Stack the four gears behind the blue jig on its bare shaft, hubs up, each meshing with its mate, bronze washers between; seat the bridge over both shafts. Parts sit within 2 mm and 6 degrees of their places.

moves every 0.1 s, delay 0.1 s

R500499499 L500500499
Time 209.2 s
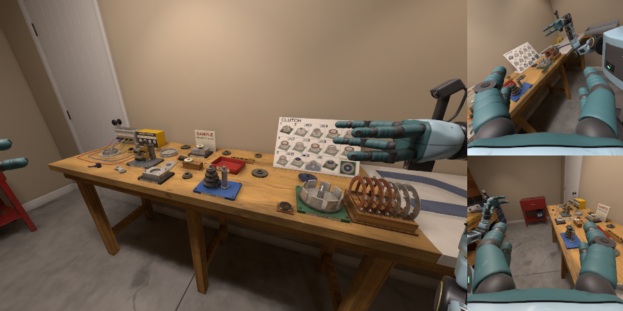C523 R555518322408507538538509592112t519434631i519566631m481566631r481434631e607588284 L419525290593507535531534411112t519566631i519434631m481434631r481566631e382584229 E480523

R500498499 L500498499
R500493499e500493500 L500493499e500493500
R500485498e500486500 L500485498e500485500
R500477498e500478500 L500477498e500478500
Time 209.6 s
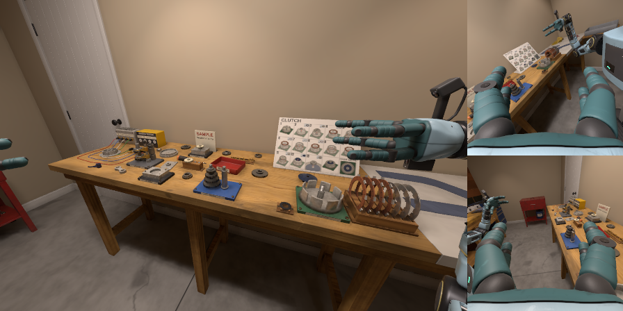C523 R555517322408507538538509592112t519434631i519566631m481566631r481434631e607588284 L419525290593507535531534411112t519566631i519434631m481434631r481566631e382584229 E480523

R500470498e502471500 L500470498e500472502
R500468499e502468501 L500468499e499470503
R500470499e502470501 L500470499e500471502
R500473499e501473500 L500472499e500473501
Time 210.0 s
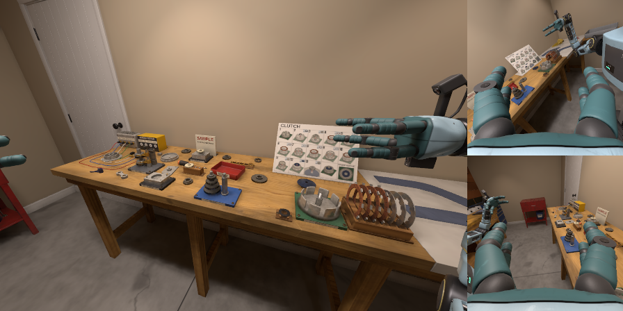C523 R555516322408507538538509592112t519434631i519566631m481566631r481434631e608588284 L419524290593507535531534411112t519566631i519434631m481434631r481566631e382584229 E480523

R500474499e500475500 L500473499e500474500
R501475499e499476500 L500475499e500476500
R501476499e499476500 L501476499e501476500
R500475499e499475500 L501475498e501476500
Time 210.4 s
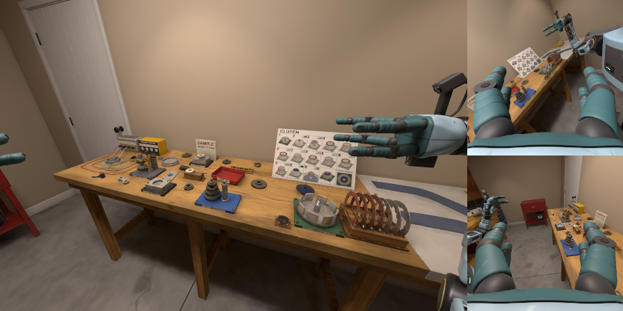C523 R555516322408507538538509592112t519434631i519566631m481566631r481434631e608587284 L419523290593507535531534411112t519566631i519434631m481434631r481566631e382584229 E480523

R500473498e500473500 L500473498e500473500
R500472498e500473500 L500473498e500473500
R500473498e500473500 L500473499e500473500
R500476499e498477500 L500476499e501476499
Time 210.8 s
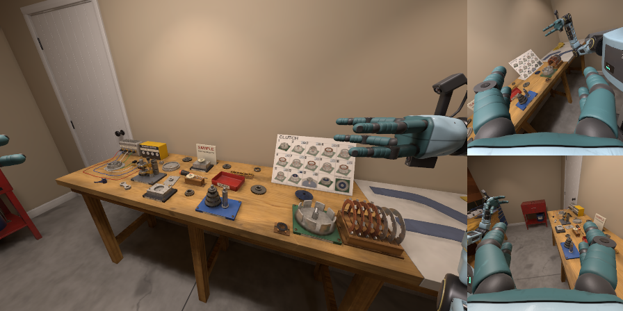C523 R556516322408507538538509592112t519434631i519566631m481566631r481434631e608588284 L419524290593507535531534411112t519566631i519434631m481434631r481566631e382584229 E480523

R500483499e497483499 L500482499e501481498
R500490499 Le501489498
hold
hold
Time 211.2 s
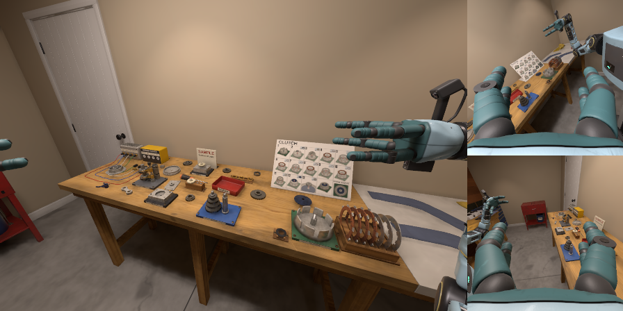C523 R555518322408507538538509592112t519434631i519566631m481566631r481434631e607589284 L419526290593507535531534411112t519566631i519434631m481434631r481566631e382584229 E480523

hold
L498501497498500501500t500494500i500506500m500506500r500494500
L496503495495499503500t500488500i500512500m500512500r500488500
L493505493490498505500t500488500i500512500m500512500r500488500
L492507492486496507500t500489500i500511500m500511500r500489500
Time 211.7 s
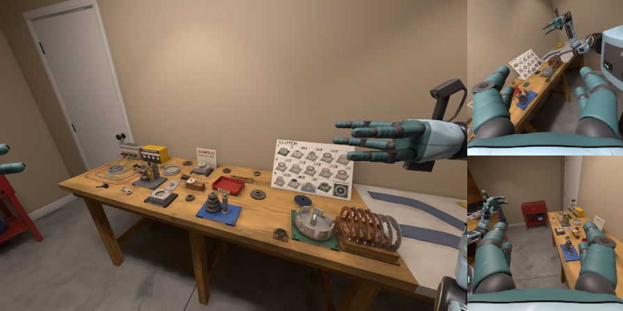C523 R555518322408507538538509592112t519434631i519566631m481566631r481434631e607588284 L418526289593510536531532410100t519558631i519441631m481441631r481559631e382584228 E480523

L489509491483495509500t500489500i500511500m500511500r500489500
L488510489481494510500t500489500i500511500m500511500r500489500
L486511488480493510500t500489500i500511500m500511500r500489500
L486512487480492511500t500489500i500511500m500511500r500489500
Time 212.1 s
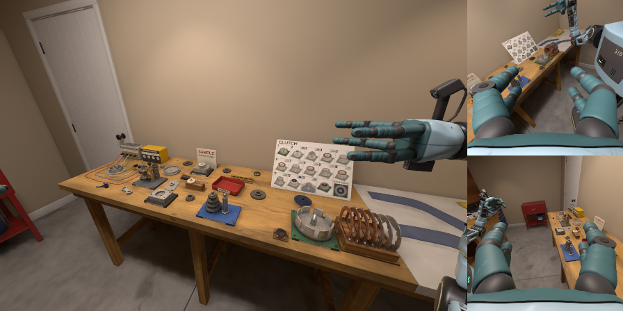C523 R555518322408507538538509592112t519434631i519566631m481566631r481434631e607588284 L415530286589527537534516407075t519544631i519454631m481454631r481546631e379578224 E480523

L485513487480491511500t500489500i500511500m500511500r500489500
L485513487481490511500t500489500i500511500m500511500r500489500
L484513487481488511500t500488500i500512500m500512500r500488500
L484513486482488511500t500490500i500512500m500512500r500488500
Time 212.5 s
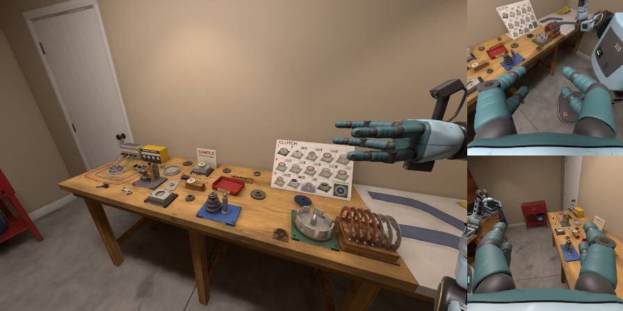C523 R555518322408507538538509592112t519434631i519566631m481566631r481434631e607588284 L409535282580546538543499410049t519531631i519466631m481466631r481534631e376572218 E480523

L484514486482487511500t500494500i500506500m500506500r500494500e496478475
L483514486483486511500t500497500i500506500m500506500r500494500e497478475
L482514485484485511500t500496499i500506499m500506499r500494499
L482514485485485510500t500491497i500513496m500513496r500487496
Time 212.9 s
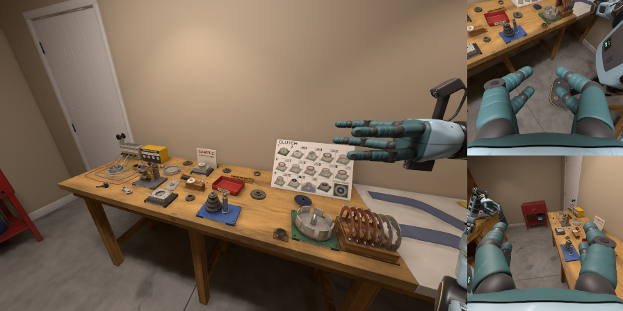C523 R555517322408507538538509592112t519434631i519566631m481566631r481434631e607588284 L403540278567564538557487419033t519523631i519475632m481475632r481525632e375564210 E480523

L482515485486484510500t500500499i500502500m500502500r500498500
L482515485486483511500t500502500
L482514484487483511500
L482514484488482511500t500502501
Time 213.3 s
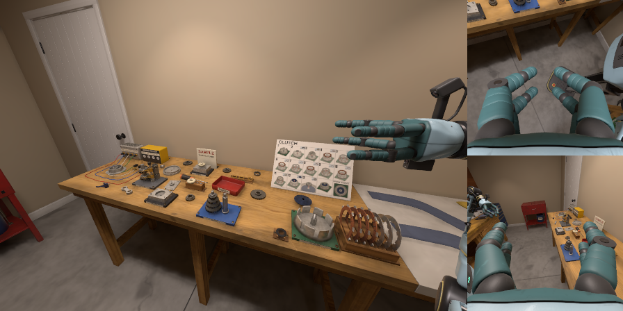C523 R555517322408507538538509592112t519434631i519566631m481566631r481434631e607588284 L396546273551578537573483434026t519521630i519479631m481479631r481521631e375560203 E480523

L482514484489482511500
L481515484489481512500i500499500m500499500r500501500
L481515483490481512500e509481470
L480514483492481512500e512477465
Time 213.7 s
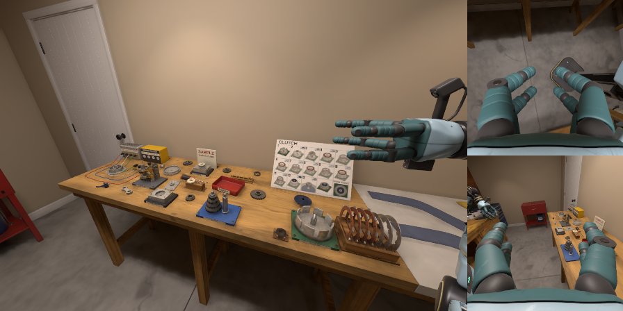C523 R555517322408507538538509592112t519434631i519566631m481566631r481434631e607588284 L389551268532588535588486454029t519523631i519478631m481478631r481522631e376556196 E480523

L480514483493480512500e516473462
L480514482494480512500
L479514482495479512500
L478514482496480512500
